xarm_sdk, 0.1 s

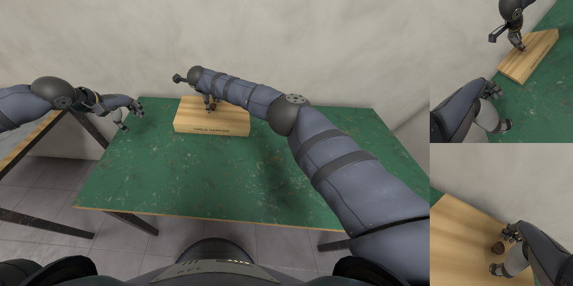R 711 13 92, 0 -9 -100, 93 -37 4, 63, tips 15 8 124, 21 86 126, 4 86 125, -13 86 121, -28 88 109. L 531 291 162, 8 -4 -100, -90 43 -9, 54, tips 15 -12 125, 21 -81 125, 4 -82 125, -13 -82 121, -28 -84 109. Base. Head 0 52. Camera 125 0 558, 61 0 -79, 0 -100 0
right.set_servo_cartesian([711.2, 12.6, 91.8, 177.8, 5.0, 68.2])
right.set_gripper_position(558)
right.move_thumb(14.8, 7.7, 124.3)
right.move_index(21.2, 85.6, 125.5)
right.move_middle(3.9, 85.9, 125.3)
right.move_ring(-12.7, 86.0, 121.2)
right.move_little(-27.9, 88.0, 109.3)
left.set_servo_cartesian([530.9, 290.7, 161.6, -175.1, -0.1, -115.9])
left.set_gripper_position(482)
left.move_thumb(15.1, -12.0, 124.6)
left.move_index(21.1, -81.2, 125.1)
left.move_middle(3.9, -81.5, 125.3)
left.move_ring(-12.8, -82.2, 121.5)
left.move_little(-27.8, -83.9, 109.1)
base.move(0.0, 0.0, 0.0)
head.move(0.1, 52.0)

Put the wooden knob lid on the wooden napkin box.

right.set_servo_cartesian([704.9, 7.3, 116.1, 177.7, 4.4, 68.5])
right.set_gripper_position(562)
right.move_thumb(14.7, 7.7, 124.5)
right.move_index(21.0, 86.2, 125.4)
right.move_middle(4.0, 86.3, 125.2)
right.move_ring(-12.7, 86.2, 121.2)
right.move_little(-27.9, 88.1, 109.3)
left.set_servo_cartesian([530.9, 290.6, 161.6, -175.1, 0.0, -115.9])
left.set_gripper_position(483)
left.move_thumb(15.1, -11.9, 124.6)
left.move_index(21.0, -81.4, 125.1)
left.move_ring(-12.7, -82.1, 121.4)
left.move_little(-27.6, -83.5, 109.1)
base.move(0.1, 0.0, 0.0)
